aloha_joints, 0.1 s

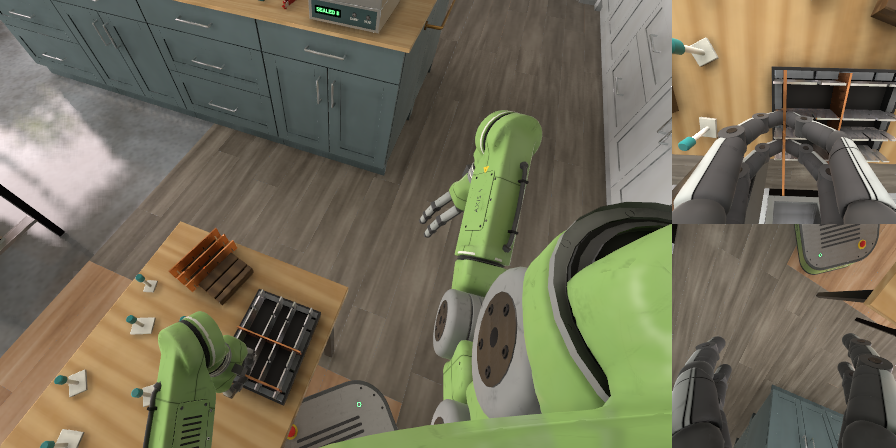R joints 36 -27 82 60 115 154 0, 384 -414 973, 0 0 -100, 19 98 0, 126, tips 18 -74 147, 18 74 147, -18 74 147, -18 -74 147. L joints -18 -53 47 109 134 129 -68, 262 139 855, 0 0 -100, 77 -64 0, 0, tips 19 6 146, 18 -6 146, -18 -6 146, -18 7 146. Torso joints 760. Base. Camera 97 -23 1593, 51 -17 -84, -32 -95 0
[-0.314, -0.920, 0.813, 1.903, 2.330, 2.250, -1.190, 0.00, 0.019, 0.006, 0.146, 0.018, -0.006, 0.146, -0.018, -0.006, 0.146, -0.018, 0.007, 0.146, 0.621, -0.476, 1.427, 1.055, 2.008, 2.686, 0.006, 1.00, 0.018, -0.074, 0.147, 0.018, 0.074, 0.147, -0.018, 0.074, 0.147, -0.018, -0.074, 0.147, 0.760, 0.000, 0.000, 0.000]

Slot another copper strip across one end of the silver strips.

[-0.304, -0.923, 0.798, 1.916, 2.352, 2.229, -1.185, 0.00, 0.019, -0.019, 0.130, 0.018, 0.030, 0.121, -0.018, 0.028, 0.122, -0.018, -0.027, 0.122, 0.621, -0.477, 1.428, 1.056, 2.008, 2.686, 0.006, 1.00, 0.018, -0.074, 0.147, 0.018, 0.074, 0.147, -0.018, 0.074, 0.147, -0.018, -0.074, 0.147, 0.760, 0.000, 0.000, -0.001]
